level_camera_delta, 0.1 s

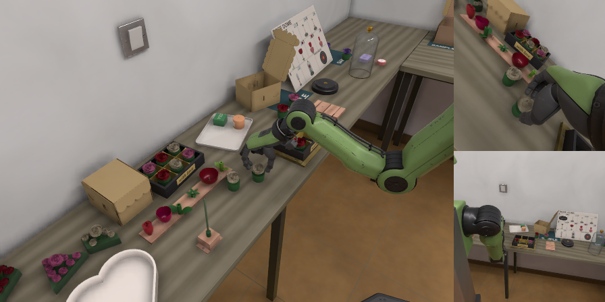R 68 670 741, 0 100 0, -93 0 38, 41, tips 15 19 125, 24 75 126, 6 76 125, -10 40 66. Base. Camera 723, -2 63 77, 100 4 0

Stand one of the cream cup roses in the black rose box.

R500500500500500500496t500502500i500498500m500499500r500500499
